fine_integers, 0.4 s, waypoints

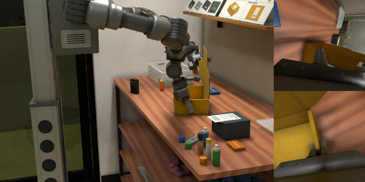R 540 -21 808, 38 -5 -93, -16 -99 -2, 9. L 653 230 896, 12 -82 -56, -11 -57 81, 0. Base. Camera 143 -1832 1406, 8 96 -26, 100 -9 -3
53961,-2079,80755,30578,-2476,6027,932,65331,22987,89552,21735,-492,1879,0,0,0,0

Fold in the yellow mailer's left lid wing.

53981,-2223,80237,30362,-2694,5918,0,60855,20939,91538,21732,-497,1852,0,-9,0,-2
